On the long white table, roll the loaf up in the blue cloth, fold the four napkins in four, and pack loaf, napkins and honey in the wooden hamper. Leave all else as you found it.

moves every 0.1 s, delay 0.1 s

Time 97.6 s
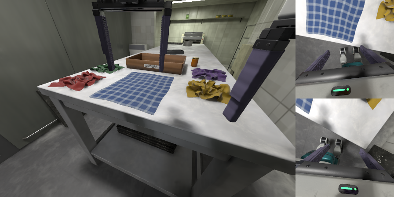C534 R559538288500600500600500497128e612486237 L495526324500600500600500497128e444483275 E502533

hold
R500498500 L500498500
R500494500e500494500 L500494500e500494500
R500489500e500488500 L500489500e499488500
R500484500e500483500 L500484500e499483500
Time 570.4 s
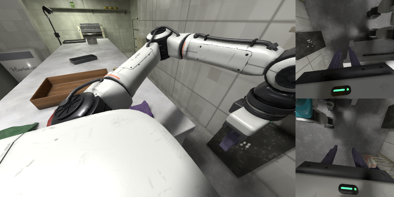C539 R588584192500600500592500538061e576532119 L572586292512599505408513462031e518522348 E568538

hold
hold
hold
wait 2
B500500503
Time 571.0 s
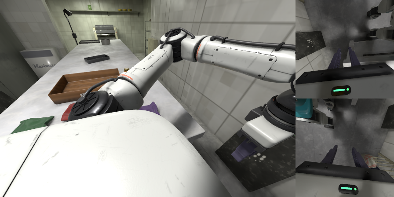C539 R585585187500600500595500532061e568532115 L576586288513599504406513468031e525522347 E572538

B500500514
B500500527
R500500501 B500500531
B500500521
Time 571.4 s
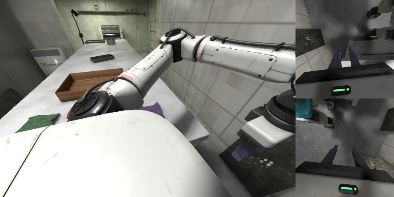C539 R585585187500600500595500532061e567532114 L576586288513599504406513468031e526522346 E572538

B496500507
B485500500
B469500499
B456500499
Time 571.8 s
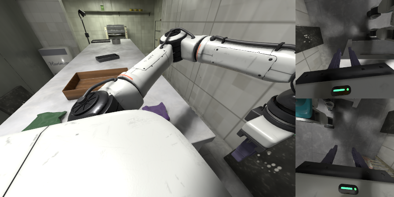C539 R585585187500600500595500532061e569532115 L576587288512599504406513468031e525522347 E572538

B448500499
B446500500
B450500500
B460500500
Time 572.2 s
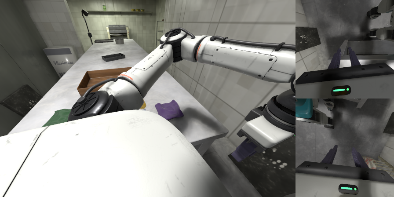C539 R585585187500600500595500532061e571532116 L576586288513599504406513468031e528522348 E572538

B474500500
B489500501
B499500509
B502500524
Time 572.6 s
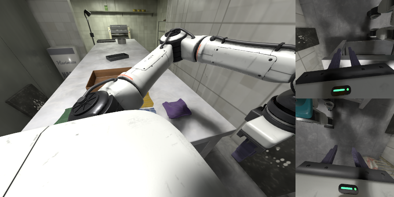C539 R585585187500600500595499532061e568532115 L576586288513599504406514468031e525522347 E572538

B501500540
R499499501 L498500501 B500500553
B500500562
L500500501 B500500567
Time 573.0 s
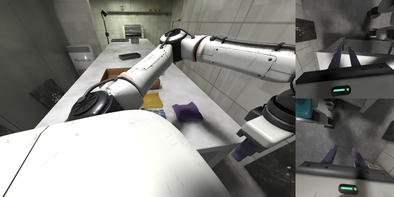C539 R585585187500600500595500532061e566532113 L576586288513599504406513468031e528522346 E572538

B499500566
B499500560
B500500550
B500500537
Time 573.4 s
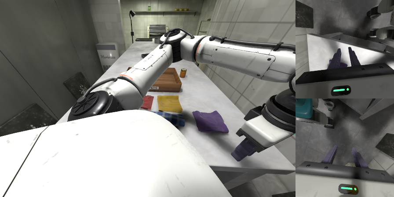C539 R585584187500600500595500532061e567532113 L576586288513599504406514468031e527522346 E572538

B500500521
L500500499
R499500499
L501500499
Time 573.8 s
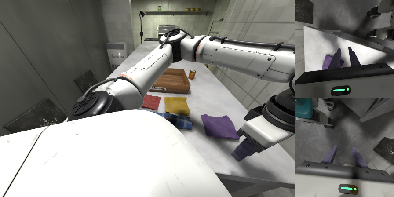C539 R585585187500600500595500532061e569532115 L576586288513599504406513468031e524522347 E572538

hold
hold
hold
hold
L491499514500494501504
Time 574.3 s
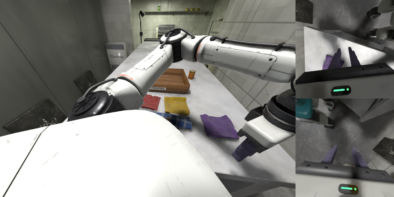C539 R585585187500600500595500532061e568532115 L576586288513599504406513468031e525522347 E572538

L483498528499487502510
L479497533499485503500
L480497532499485503515
L480498532500485503500
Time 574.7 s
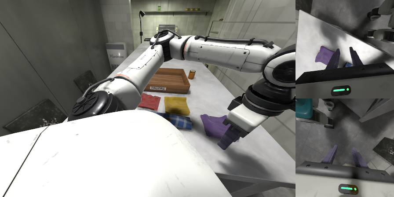C539 R585585187500600500595500532061e569532115 L569585299509599505413510451046e517523352 E572538

L480498532500485503506e472502513
L480498532500485503500
L479498531499485503506
L477499529499485503500
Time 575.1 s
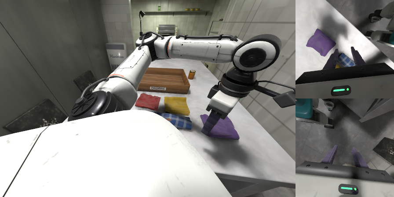C539 R585585187500600500595500532061e568532115 L560585313504600505426506433058e504525359 E572538

L476499527500485502506
L473501524500486501500
L470503522499486501506
L469503521499486501500
